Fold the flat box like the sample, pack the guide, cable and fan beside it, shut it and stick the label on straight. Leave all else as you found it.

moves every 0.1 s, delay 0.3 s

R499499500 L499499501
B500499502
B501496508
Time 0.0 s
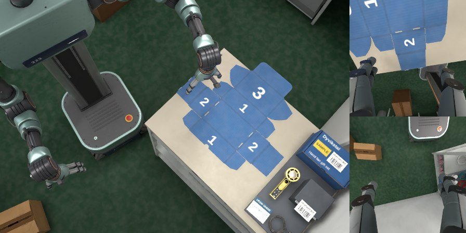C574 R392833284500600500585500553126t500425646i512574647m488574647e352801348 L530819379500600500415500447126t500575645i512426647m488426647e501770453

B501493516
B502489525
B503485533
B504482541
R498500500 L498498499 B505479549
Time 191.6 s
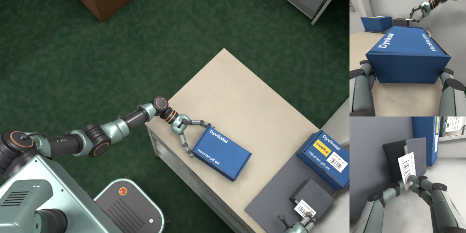C574 R627832244568556548546417532006t500488646i512511647m488511647e520781176 L528844323577531445442501419126t500573646i512429646m488431647e427789312

Rt500512493i500491495m500490495
Rt500519488i500486492m500485492
R498496500t500521488i500485493m500483492
R497493499i500485493m500483492
R496490499
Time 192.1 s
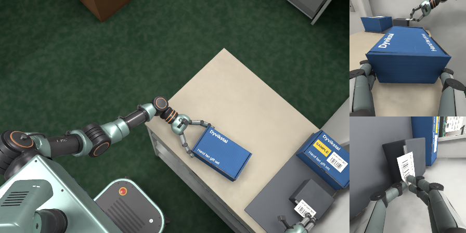C574 R627831244568556548546417532000t500492646i512506647m488508647e520781176 L528844323577531445442501419126t500573646i512429646m488431647e427789312

R496489499i500487493 Lt500483505
R496490498
Ri500489494
R496491498500500499500
hold
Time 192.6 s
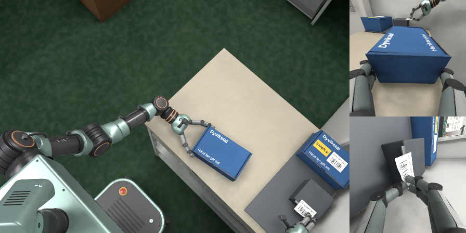C574 R627830244567556548547417532000t500493645i512503645m488507646e520781175 L528844324577531445441501419126t500573646i512429646m488431647e427789312

hold
R492479494
R487467490
R484463489t500522487i500492496m500483491
R483476491i500489495m500485492
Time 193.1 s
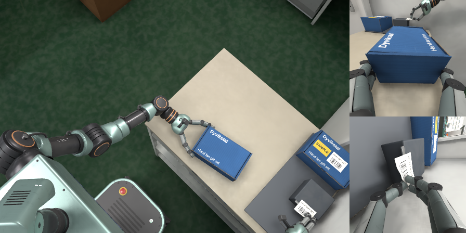C574 R627830244567557547547418532000t500493645i512503645m488507647e520780175 L528844324577531445441501419126t500573646i512429646m488431647e427789311

R482486502499498501500
R477491514498496502500
R467494529497495503500
R458495539497494503500
R456496542497494503500t500519489i500486493
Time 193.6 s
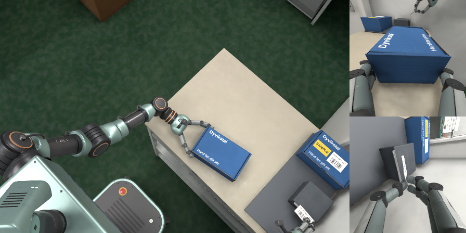C574 R619817241567557548546418533000t500493645i512504645m488506646e521770161 L528844323577531445442501419126t500573646i512429646m488431647e427789312

R458497538497494503500i500484492
R460497536497494502500
R461498535498494502500
R461499535498495502500
R461499535498495502500
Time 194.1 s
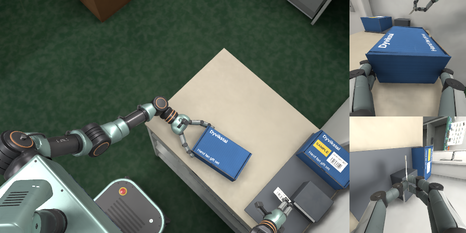C574 R600816259559563551547422542000t500494644i512506647m488506646e515780167 L528844323577531445441501419126t500573646i512429646m488431647e428789312

R461500535499495502500
R461501535499496501500
R463502533499496501500
R465502531499497502500t500518490i500483491
R467502529499497502500
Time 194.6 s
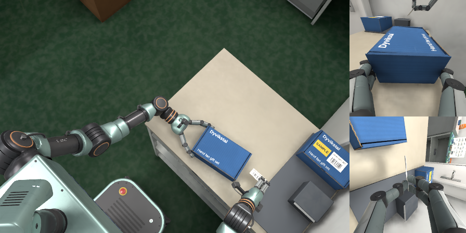C574 R580816278552566554545425549000t500494644i512506647m488506646e502795185 L528844323577531445441501419126t500573646i512429646m488431647e428789312

R469502527499497501500
R471503526500497501500
R474503523500498502500
R483502514
hold
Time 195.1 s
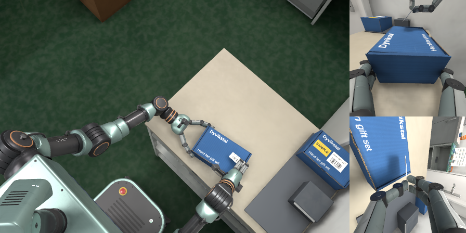C574 R564818293548569555544427552000t500494644i512506647m488506646e482802207 L528844324577531445441501419126t500573646i512429646m488431647e428789312

hold
hold
hold
hold
L500498499
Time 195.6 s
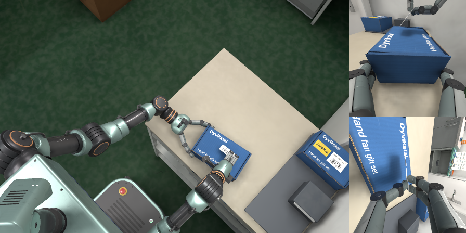C574 R555819301545570556544428554000t500494644i512506647m488506646e473801215 L528844324577531445441501419126t500573646i512429646m488431647e428789312

R500500499
hold
Rt500517491i500482490m500486493
hold
R499500500499500500500
R501506501495499504500
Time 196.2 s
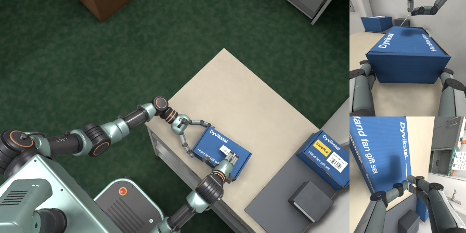C574 R555819301545570556544428554000t500494644i512506647m488506646e474801215 L528844324577531445442501419126t500573646i512429646m488431647e428789312

R502513502490499508500
R503515502488499510500
R502512502487499510500
R501508501486500511500
R500505501484500512500
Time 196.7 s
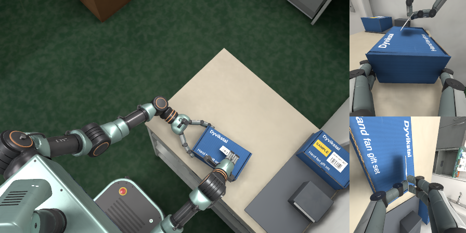C574 R556822301541576551547435559000t500494644i512506646m488506646e477801218 L528844324577531445442501419126t500573646i512429646m488431647e428789312

R500503500483500513500
R500502500483500513500
R499501499484500513500
R498499499484500512500
R498499499490500508500
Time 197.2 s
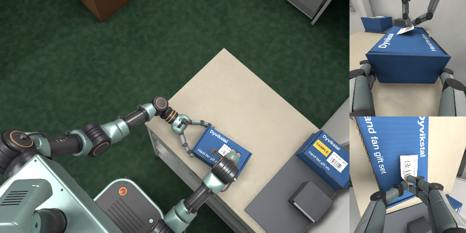C574 R556828301522593528558464573000t500494644i512506646m488506646e490796231 L528844324577531445442501419126t500573646i512429646m488431647e428789312

hold
R499499498
hold
hold
hold
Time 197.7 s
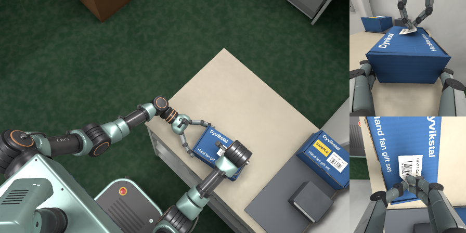C574 R556829301506599508562490578000t500494644i512506646m488506646e499790240 L528844324577531445442501419126t500573646i512429646m488431647e427789312

R500499500500498500500
R500499500500496500500
R500499501500495500500i500481489
R500499501500494500500
R500498500500494500500
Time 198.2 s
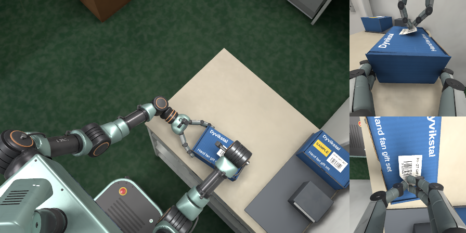C574 R556829301506599508562490578000t500494644i512506646m488506646e499790240 L528844324577531445442501419126t500573646i512429646m488431647e427789312

R499499500500495499500
R499499500
R499499499500499500500
hold
R499499499
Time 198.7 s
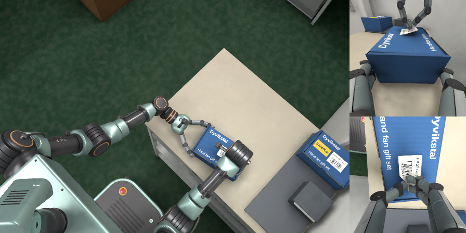C574 R556828301505599509554490584000t500494644i512506646m488506646e500789240 L528844324577531445442501419126t500573646i512429646m488431647e427789312

Rt500513494i500486492m500489495
R499499500t500504498i500495497m500496498
Rt500499500i500501500m500501500
R500499500t500498500i500502500m500502500
R500499501t500497500i500503500m500503500
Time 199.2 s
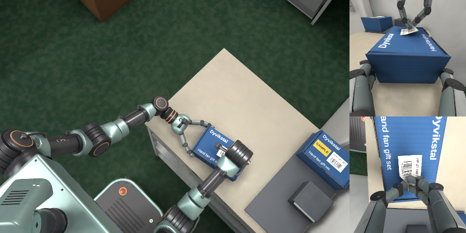C574 R556828301505599509552490585000t500494644i512506646m488506646e500789240 L528844324577531445442501419126t500573646i512429646m488431647e427789312

R501499502t500496500i500504500m500504500
R501500503t500492500i500506500m500506500
R502500504t500492501
R502499504t500492501
R501499502t500494501
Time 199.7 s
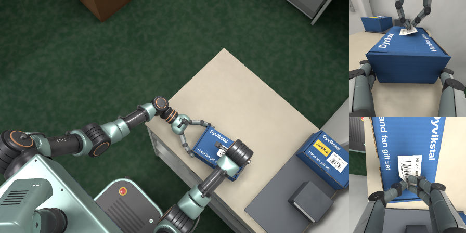C574 R557829302505599509552490585001t500491644i512509646m488509646e500789241 L528844324577531445442501419126t500573646i512429646m488431647e427789312

Rt500496501
hold
Rt500500501
Rt500501500
Rt500502500
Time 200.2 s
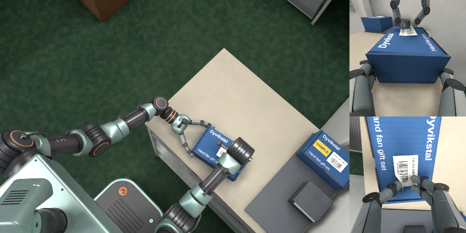C574 R558829304505599509552490585016t500481645i512514646m488514646e501788242 L528844324577531445442501419126t500573646i512429646m488431647e427789312

Rt500503500
hold
Rt500502500
hold
Rt500501499
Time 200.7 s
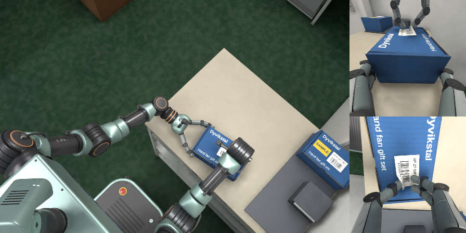C574 R558829304505599509552490585015t500482646i512514646m488514646e501788242 L528844324577531445442501419126t500573646i512429646m488431647e427789312

hold
R498499498498501501500
R497500497496502502500
R497501497496501503500
R498502497497501502500
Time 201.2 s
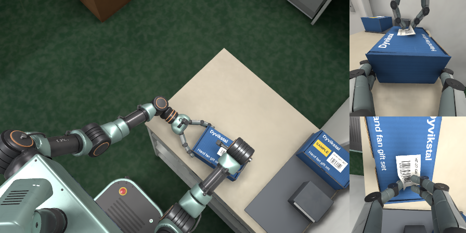C574 R558829304505599509552490585013t500484645i512514646m488514646e501788242 L528844324577531445442501419126t500573646i512429646m488431647e427789312

R499502498t500500501
R498502499
R498503499
R499505499
hold
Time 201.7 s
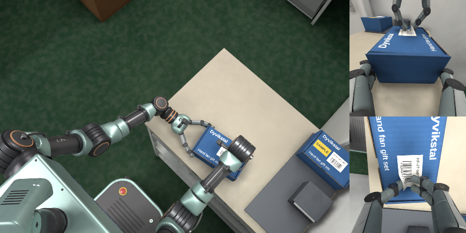C574 R557830303502600503555496584013t500484645i512514646m488514646e502787243 L528844324577531445442501419126t500573646i512429646m488431647e427789312

Ri500501501m500501501
Rt500499501
R499505499
Rt500496501i500504501m500504501
R498505497t500486500i500514500m500514500
R496505495t500481500i500520500m500520500
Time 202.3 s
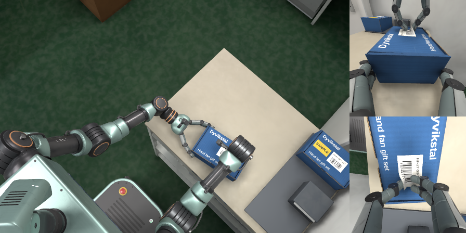C574 R557830303502600503555496584012t500485646i512514646m488513646e502786243 L528844323577531445442500419126t500573646i512429646m488430647e428788312

R495505493t500479500i500521500m500521500
R493504491t500480501i500518501m500517501
R495504493t500485501i500512501m500512501
hold
R499502499t500495501i500504501m500504501
R499501499t500498501i500502501m500502501
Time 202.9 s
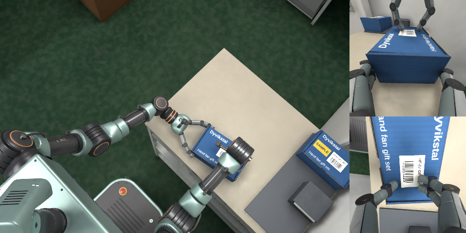C574 R556830301502600503555496584041t500470645i512529645m488529646e501788242 L528844323577531444441501419126t500573646i512429646m488431647e428788312

R499499499t500501500i500500501m500500501
R499498499t500503500i500498501m500498501
R499494499t500507500i500496501m500496501
R499491499500499501500t500508500i500495501m500495501
R501489500505490504500i500495500m500495500
